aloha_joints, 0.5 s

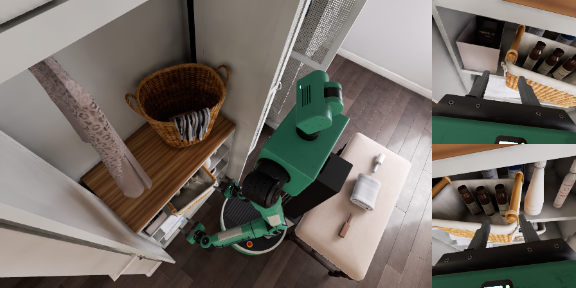R joints 11 -2 -97 71 -52 -82 -74, 319 140 214, 89 5 -45, 6 -100 1, 56. L joints -22 -10 48 91 82 -48 86, 324 462 214, 89 -2 -46, -2 -100 1, 56. Torso joints 945. Camera 62 574 1636, 27 -40 -87, -79 -61 3
[-0.389, -0.167, 0.834, 1.582, 1.436, -0.846, 1.497, 0.51, 0.200, -0.036, -1.692, 1.234, -0.912, -1.434, -1.293, 0.51, 0.945]

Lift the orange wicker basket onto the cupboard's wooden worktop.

[-0.314, -0.105, 0.755, 1.547, 1.330, -0.848, 1.569, 0.51, 0.218, -0.054, -1.613, 1.197, -0.870, -1.445, -1.277, 0.51, 0.945]
